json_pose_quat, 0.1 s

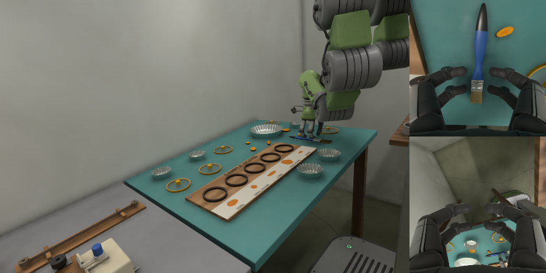R 339 -522 166, 0 0 -100, -96 27 0, 21, tips 18 -19 131, 18 18 130, -18 19 131, -18 -18 130. L 305 -101 18, 0 -1 -100, 5 -100 1, 35, tips 18 25 130, 18 -25 130, -18 -26 130, -18 26 130. Base. Camera -169 890 413, 75 -59 -30, -65 -74 -15
{"right": {"position": [0.339, -0.522, 0.166], "rotation": [0.001, -0.603, 0.798, -0.001], "gripper": 0.021, "thumb": [0.018, -0.019, 0.131], "index": [0.018, 0.018, 0.130], "middle": [-0.018, 0.019, 0.131], "ring": [-0.018, -0.018, 0.130]}, "left": {"position": [0.305, -0.101, 0.018], "rotation": [0.004, 1.000, 0.027, 0.001], "gripper": 0.035, "thumb": [0.018, 0.025, 0.130], "index": [0.018, -0.025, 0.130], "middle": [-0.018, -0.026, 0.130], "ring": [-0.018, 0.026, 0.130]}, "base": [0.000, 0.000, 0.000]}

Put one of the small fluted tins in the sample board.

{"right": {"position": [0.339, -0.521, 0.166], "thumb": [0.018, -0.018, 0.131], "index": [0.018, 0.019, 0.130], "ring": [-0.018, -0.019, 0.130]}, "left": {"position": [0.305, -0.101, 0.061], "rotation": [0.002, 1.000, 0.027, 0.000]}}
